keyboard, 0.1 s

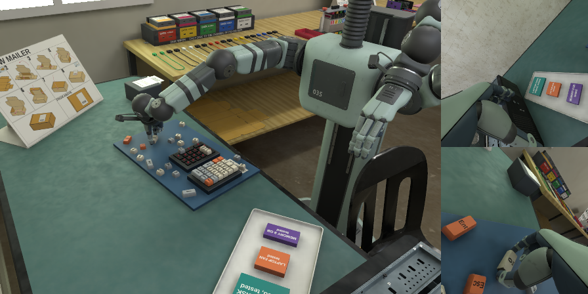R -225 663 1072, -1 100 0, 13 0 99, 23, tips 13 16 105, 13 65 106, 6 37 62, -8 34 55. L 299 377 609, 0 100 0, 74 0 67, 81, tips 13 10 103, 18 -89 104, 3 -89 105, -11 -90 102. Base. Camera 686, 1 55 84, 100 -2 0

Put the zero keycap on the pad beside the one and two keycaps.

R> r2 x15 thumb 0 -2 0 index 0 2 0
